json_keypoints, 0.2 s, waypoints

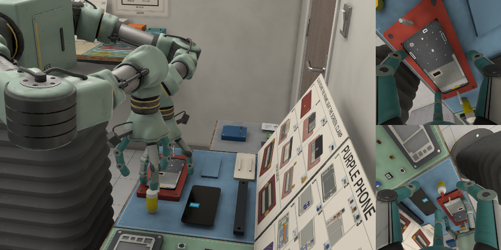R 395 -190 122, 0 1 -100, -50 87 1, 82, tips 0 -50 147, 42 24 147, -42 24 147. L 389 -1 30, 2 0 -100, 100 -1 2, 132, tips 0 71 147, 65 -39 146, -65 -38 146. Base. Camera 610 -965 583, -15 91 -40, 99 17 2
{"right": {"points": [394.4, -190.7, 242.0, 419.9, -234.1, 121.8, 369.2, -145.7, 122.3], "thumb": [0.0, -49.5, 146.7], "index": [42.2, 24.3, 146.8], "middle": [-42.2, 24.3, 146.8]}, "left": {"points": [386.1, -0.9, 149.7, 464.8, -2.1, 31.4, 312.7, -0.7, 28.1], "thumb": [0.0, 71.3, 147.3], "index": [64.5, -38.9, 146.4], "middle": [-65.0, -38.4, 146.0]}, "base": [0.0, 0.0, 0.000]}

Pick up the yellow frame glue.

{"right": {"points": [394.5, -190.5, 242.0, 420.1, -234.2, 121.8, 369.1, -145.3, 122.3], "thumb": [0.0, -49.8, 146.7], "index": [42.6, 24.4, 146.8], "middle": [-42.6, 24.4, 146.8]}, "left": {"points": [386.1, -1.0, 149.7, 465.1, -2.1, 31.4, 312.2, -0.7, 28.1], "thumb": [0.0, 73.2, 147.4], "index": [64.1, -37.9, 147.2], "middle": [-65.0, -37.9, 146.0]}, "base": [0.0, -0.1, -0.001]}
